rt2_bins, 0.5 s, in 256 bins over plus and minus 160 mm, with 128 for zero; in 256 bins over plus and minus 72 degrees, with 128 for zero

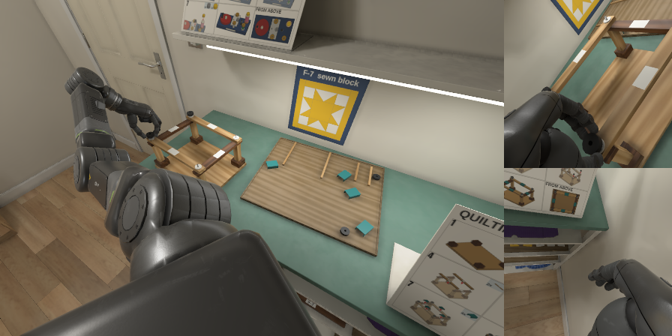R 277 -375 204, -25 4 -97, 95 -16 -26, 96, tips 15 -12 123, 21 106 124, 4 106 125, -13 107 122, -28 104 102. L -18 784 172, 0 -1 -100, -100 -2 0, 24, tips 15 -27 124, 24 -65 126, 6 -66 126, -10 -42 56, -22 -41 51. Base. Head 62 46. Camera 27 73 618, 33 61 -72, 88 -47 0

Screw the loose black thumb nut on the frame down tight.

0 128 128 128 128 128 128 0 128 128 128 128 128 128 128 128 128 128 128 128 128 128 128 129 127 129 129 128 228 168 128 132 128 127 124 128 128 124 128 128 130 133 128 130 132 128 128 128 128 128
